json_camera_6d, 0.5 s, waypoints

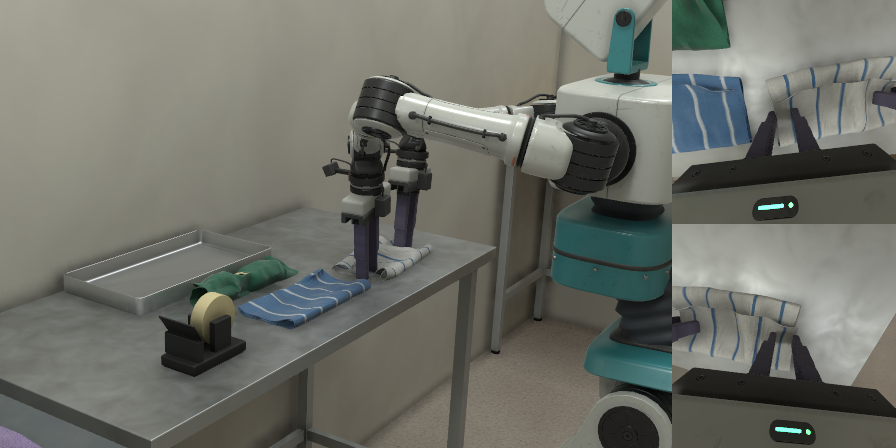R 145 41 2057, -9 98 17, 44 -11 89, 30. L 61 90 1886, 1 93 37, 45 -33 83, 30. Base. Camera 1446, 3 -96 -28
{"right": {"position": [0.145, 0.041, 2.057], "rotation": [-0.891, -0.155, 0.426, 0.444, -0.109, 0.889], "gripper": 0.030}, "left": {"position": [0.061, 0.090, 1.886], "rotation": [-0.891, -0.155, 0.426, 0.454, -0.335, 0.826], "gripper": 0.030}, "base": [0.000, 0.000, 0.000]}

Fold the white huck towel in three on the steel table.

{"right": {"position": [0.143, 0.043, 2.052], "rotation": [-0.891, -0.159, 0.425, 0.440, -0.078, 0.894], "gripper": 0.024}, "left": {"position": [0.064, 0.088, 1.891], "rotation": [-0.891, -0.151, 0.428, 0.453, -0.368, 0.812], "gripper": 0.022}, "base": [0.000, 0.000, 0.000]}
